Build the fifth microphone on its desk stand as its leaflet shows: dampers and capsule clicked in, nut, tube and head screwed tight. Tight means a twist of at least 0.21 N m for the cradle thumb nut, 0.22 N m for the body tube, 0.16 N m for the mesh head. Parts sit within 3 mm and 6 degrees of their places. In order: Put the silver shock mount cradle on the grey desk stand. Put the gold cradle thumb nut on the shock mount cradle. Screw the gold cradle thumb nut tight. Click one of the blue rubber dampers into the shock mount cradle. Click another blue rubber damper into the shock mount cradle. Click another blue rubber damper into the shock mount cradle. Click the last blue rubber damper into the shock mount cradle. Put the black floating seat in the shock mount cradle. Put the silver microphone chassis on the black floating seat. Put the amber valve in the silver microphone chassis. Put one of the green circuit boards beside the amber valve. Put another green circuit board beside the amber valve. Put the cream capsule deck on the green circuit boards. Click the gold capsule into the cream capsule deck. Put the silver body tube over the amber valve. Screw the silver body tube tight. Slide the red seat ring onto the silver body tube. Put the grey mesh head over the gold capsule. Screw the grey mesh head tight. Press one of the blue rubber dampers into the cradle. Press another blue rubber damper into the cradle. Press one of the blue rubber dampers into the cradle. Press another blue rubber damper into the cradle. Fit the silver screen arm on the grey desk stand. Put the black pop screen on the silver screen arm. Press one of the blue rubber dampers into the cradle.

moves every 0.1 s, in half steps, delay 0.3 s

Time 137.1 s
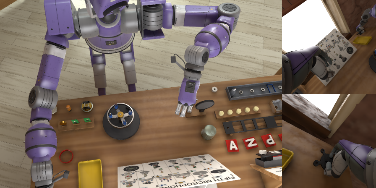C564 R418787261500600500495500400007t517532606i518563608m506543574r490540566e405734359 L545727345496598480520520596022t515471624i524434625m506435625r490460566e597696437

Rt501504497i501494496m500500497r500500497
Rt501507496i501492495
R500494500i501493497m500500497r500500497
R500484500t501509496i502491496m500500497r500500497
R500470500m500500497
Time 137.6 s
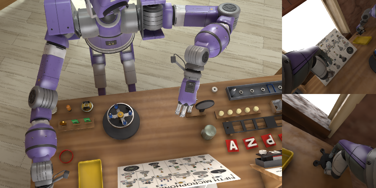C564 R418787261500600500495500400004t518532606i519560607m506543572r490540564e405734359 L545727345496598480520520596022t515471624i524434625m506435625r490460566e597696437

R500458500m500500497r500500497
R500442500i501490495m500500497r500501497
R500424500
R500420500m500500497r500501498
R500430500
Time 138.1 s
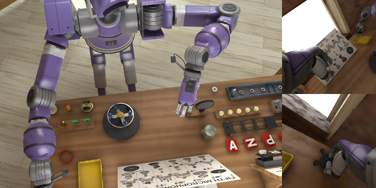C564 R418782261500600500495500400004t518533606i519560608m506543568r490540560e404733359 L545727345496598480520520596022t515471624i524434625m506435625r490460566e597696437

R500456500m500501498r500501498
R500478500
hold
hold
hold
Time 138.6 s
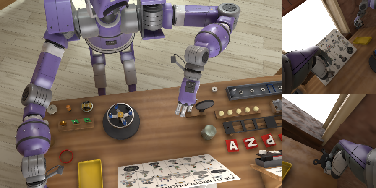C564 R418764261500600500495500400004t518533606i518560608m507544564r490542557e401728357 L545727345496598480520520596022t515471624i524434625m506435625r490460566e597696437

B496500500
B484501500
B468502501
B454502501
B445502502
B442503502
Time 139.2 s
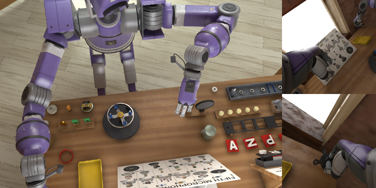C564 R417765264500600500495500400004t518533606i518560608m506544564r490542556e401728363 L545728348496598481520520596022t515471624i524434625m506435625r490460566e596696443

B447503501
B458502501
B473501501
hold
hold
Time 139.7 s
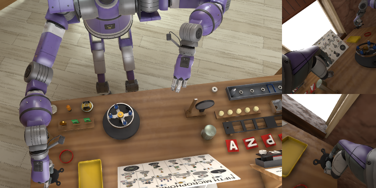C564 R415764292500600500495500400004t518533606i518560608m506544564r490542556e398728390 L542727377496598480519520596022t515471624i524434625m506435625r490460566e593696471

hold
hold
hold
Rt499509495m500501499r500501500
hold
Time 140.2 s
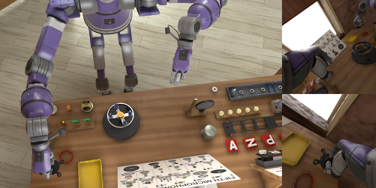C564 R415765295500600500496500400004t518533606i518560608m506544564r490542556e398728392 L542728380496598480519520596022t515471624i524434625m506435625r490460566e593696473

hold
hold
R521494518500502500500
R545490537500506500500
R570486557500510500500
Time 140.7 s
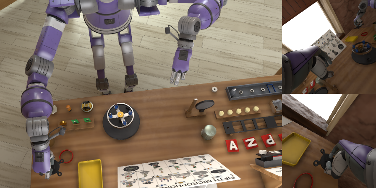C564 R415764296500600500496500400005t517533606i518560608m506545563r490543556e398728392 L542727381496598480519520596022t515471624i524434625m506435625r490460566e593696473

R586482574500512500500
R598480583500516500500
R601480584502518499500
R603480585502520499500
R601478584503520501500e549514494
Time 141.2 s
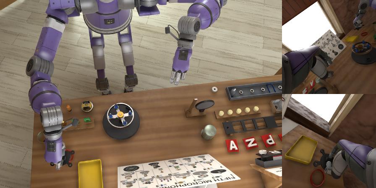C564 R428762307500600499490499401005t517533606i518560608m506545563r490543556e396734395 L542727381496598480519520596022t515471624i524434625m506435625r490460566e593696473

R602480586503522501500e559508491
R599478581502520499500
R590482574502518499500
R577484563502514499500e541474480
R573486558503512501500e507420459
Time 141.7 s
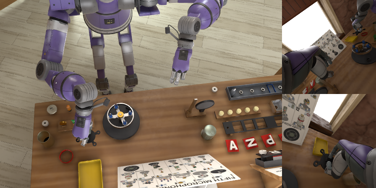C564 R456756331500600499471499404005t517533606i518560608m506545563r490543556e410740395 L542727381496598480519520596022t515471624i524434625m506435625r490460566e593696473

R577486563503512501500e507384451
R578492567503512501500e525386459
R562506555502510499500e536430478
R540516535502506499500e530474493
R520514516e517492498
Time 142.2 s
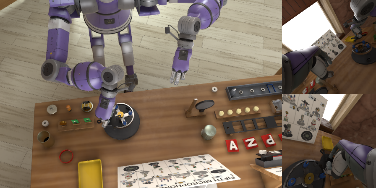C564 R474753346500600499460499408005t517533606i518560608m506545563r490543556e415728389 L542727381496598480519520596022t515471624i524434625m506435625r490460566e593696473

hold
hold
hold
hold
hold
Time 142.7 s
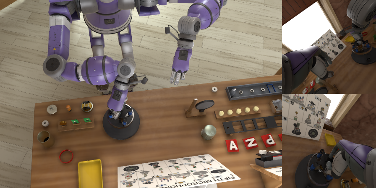C564 R483755354500600500456500410005t517533606i518560608m506545563r490543556e421719386 L542727381496598480519520596022t515471624i524434625m506435625r490460566e593696473

hold
R498502501500502500500
R499506503499504498500
R497510504496506497500
R496512502496506497500
R498512501e498500501
R500512500500502500500e500496500
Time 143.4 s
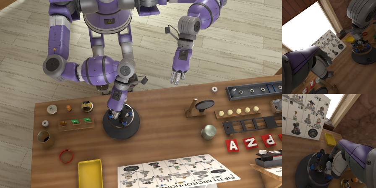C564 R483755354501600499454500411005t517533606i518560608m506545563r490543556e420720386 L542727381496598480519520596022t515471624i524434625m506435625r490460566e593696473

R500512500e497496499
R500512500e499498498
R500510500e499496498
R500510500e497496499
R500512500e498498501
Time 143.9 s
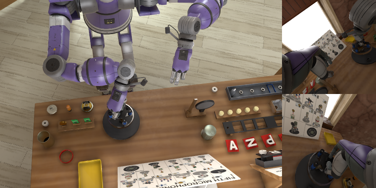C564 R483758354501600498452499412005t517533606i518560608m506545563r490543556e420720386 L542727381496598480519520596022t515471624i524434625m506435625r490460566e593696473

R500508500
R500500500t501508496
hold
hold
hold
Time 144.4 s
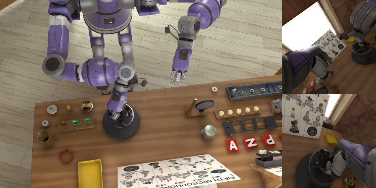C564 R483760354502600498452499412005t517533606i518560608m506545563r490543556e420719386 L542727381496598480519520596022t515471624i524434625m506435625r490460566e593696473

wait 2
Rt501507497i502491496 Lt500503500i500498500m500497500
Rt501503499i501496499 Lt500509500i500492500m500492500
Rt500499500i500501500e499492498 Lt500513500i500488500m500487500
hold
Rt499498500i499502499
Rt500497500i500503500
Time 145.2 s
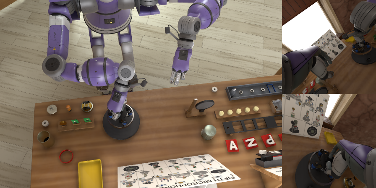C564 R483760354501600498452499412005t517533606i519560608m506545563r490543556e420719386 L542727381496598480519520596028t514474624i524432625m506432625r490460566e593696473

Rt500495501i499505500m500500501
Rt500496500i499505500m500499505r500498504
Rt500498500m500499506r500497506
Rm500500506r500497507
Rm500500506r500499506
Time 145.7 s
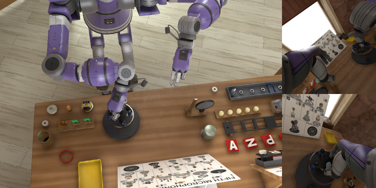C564 R483760354501600498452499412012t517528607i518565608m506545563r490543556e420718386 L542727381496598480519520596048t514485624i524422625m506421625r490460566e593696473

Rm500499505
Re498486496 L498500501
Rr500500501 L477508499
R500496500m500500501e498480496 L448518497502498499500
R494478501e494462494 L414530492504494500500
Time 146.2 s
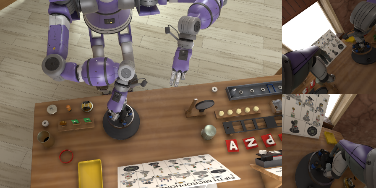C564 R483760354501600498452499412013t517527606i517567608m506544573r490540565e420717386 L542727381496598480519520596048t514485624i524422625m506421625r490460566e593696473

R484452500e482432492 L390538490506490499500
R450436504e450410496 L372544490506490499500
R414432510e415396508 L370544491508488498500
R385438515500496500500e384418522 L368544492509488500500
R377446517500490500500e376448536 L369544490509486500500
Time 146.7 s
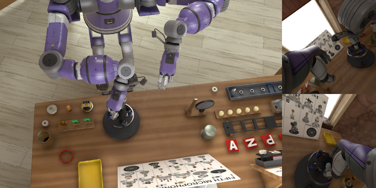C564 R481754355501600498452499412013t517527606i517567608m506543574r490540566e415704384 L523734379498599483515517597048t514485624i524422625m506421625r490460566e588691452

R384454518497470504500e360474552 L370546491509486500500
R395456516491444505500e354484575 L372542490509486500500
R406462515485428506500 L372542490509488500500
R410464515485422506500 L367546490509488500500
R412468514486424503500 L370546491507488501500e356528437
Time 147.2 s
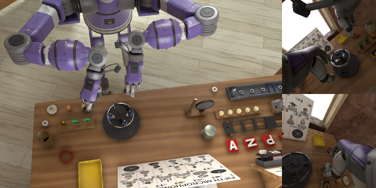C564 R455741358501600496461497408013t517527606i517567608m506543574r490540566e389692391 L493745377500600491504509599048t514485624i524422625m506421625r490460566e568689422

R412466514487424500500 L370548491507486501500e353530452
R418468513487436498500 L379554491507488501500e367538470
R425470509489450497500 L386568492505490502500e379572484
R450480504494472497500 L417572493504494503500e417594498
L451568497504496503500e452598508
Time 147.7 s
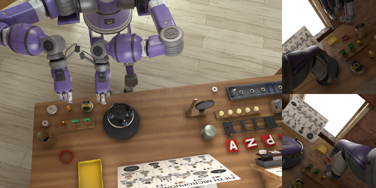C564 R432732361504599485525485405013t517527606i517567608m506543574r490540566e354695421 L459756374501600498492502600048t514485624i524422625m506421625r490460566e532695402

R499498498500498500500 L481546499501498502500e481566508
R502500499 L495522498e496530505
hold
hold
hold
